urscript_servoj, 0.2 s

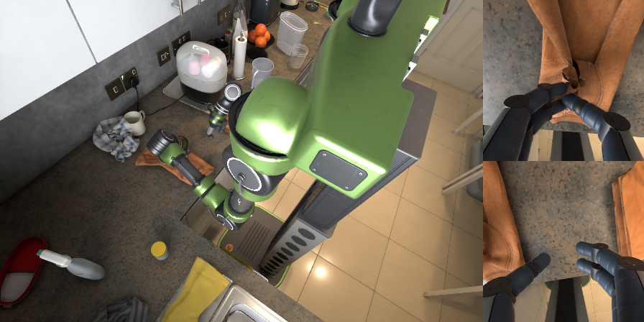R joints -11 -8 122 37 -92 113, 424 -91 1022, 13 0 -99, -10 -99 -1, 30, tips 0 -24 146, 12 23 147, -12 23 147. L joints -7 1 107 40 -99 107, 459 107 986, 0 0 -100, 1 -100 0, 0, tips 0 7 144, 12 -4 146, -12 -3 147. Torso joints 774. Base. Camera 3 482 1903, 23 -49 -84, -84 -54 9
servoj([-0.1929, -0.1470, 2.1340, 0.6390, -1.6113, 1.9705]) # right
rq_move(194) # right
set_thumb([0.000, -0.024, 0.146]) # right
set_index([0.012, 0.023, 0.147]) # right
set_middle([-0.012, 0.023, 0.147]) # right
servoj([-0.1141, 0.0097, 1.8730, 0.7015, -1.7295, 1.8688]) # left
rq_move(255) # left
set_thumb([0.000, 0.007, 0.144]) # left
set_index([0.012, -0.004, 0.146]) # left
set_middle([-0.012, -0.003, 0.147]) # left
set_torso([0.774])
set_base([0.000, 0.000, 0.0000])

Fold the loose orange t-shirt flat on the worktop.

set_index([0.012, 0.024, 0.147]) # right
servoj([-0.1494, 0.0169, 1.8130, 0.7011, -1.7058, 1.8159]) # left
set_thumb([0.000, -0.020, 0.128]) # left
set_index([0.012, 0.018, 0.134]) # left
set_middle([-0.012, 0.021, 0.133]) # left
set_base([0.000, 0.000, -0.0002])
